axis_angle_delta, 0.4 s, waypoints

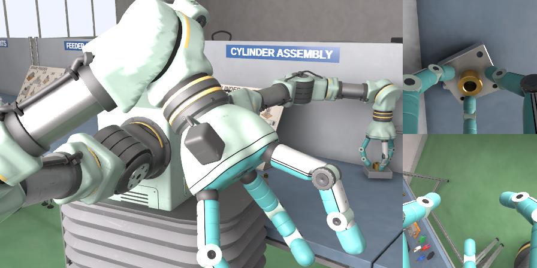R 445 -479 308, 65 -11 -75, -74 13 -66, 86, tips 0 -51 147, 45 25 147, -45 25 147. L 412 689 45, 0 0 -100, 40 -92 0, 46, tips 0 31 146, 27 -15 146, -27 -16 146. Base. Camera 523 -811 504, -45 86 -24, 89 46 -2

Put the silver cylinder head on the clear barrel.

right position: 0.0 0.0 0.0; gripper: 8.6; thumb: 0.0 -0.1 0.0; index: 0.0 0.0 0.0; middle: -0.1 0.0 0.0
left position: 0.0 -0.2 0.0; rotation: -0.34 -0.32 0.88 0.9; gripper: 4.0; thumb: 0.0 -0.5 0.0; index: -0.4 0.2 0.0; middle: 0.4 0.3 0.0
base: 0.1 0.0 0.0
